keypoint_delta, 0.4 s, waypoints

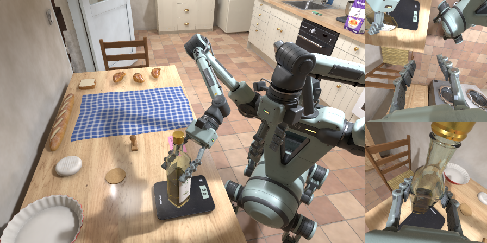R -20 539 457, -59 50 -63, -74 -1 68, 60. L 215 424 428, 0 100 1, 84 0 54, 60. Camera 1579, 0 61 79, 100 0 0

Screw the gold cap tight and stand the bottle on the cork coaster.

R585546466576499491579500419 L469510476478501523526501476
